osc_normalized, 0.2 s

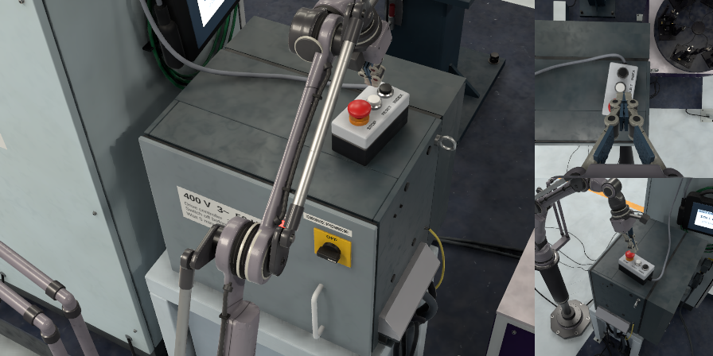R 556 38 155, 39 -1 -92, 0 -100 1, 0. Camera -379 -372 1023, 56 38 -73, 50 -86 -7

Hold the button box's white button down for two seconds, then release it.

[0.101, 0.036, -0.058, 0.000, -0.052, -0.002, 0.99]
